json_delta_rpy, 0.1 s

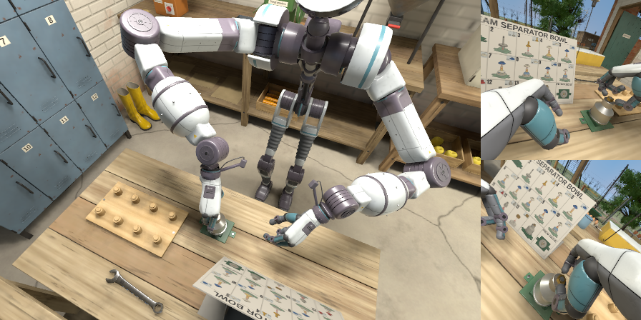R 722 -120 112, 0 -2 -100, 97 24 -1, 14, tips 24 34 133, 26 83 135, 9 54 93. L 679 80 93, -1 -70 -71, -100 1 0, 19, tips 21 -30 153, 22 -85 155, 9 -54 93. Base. Camera 1013 90 899, -56 -23 -79, -40 92 2

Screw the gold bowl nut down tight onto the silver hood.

{"right": {"position": {"x": 0.0, "y": 0.6, "z": 0.1}, "rotation": {"roll": 0.1, "pitch": -0.2, "yaw": 4.1}}}
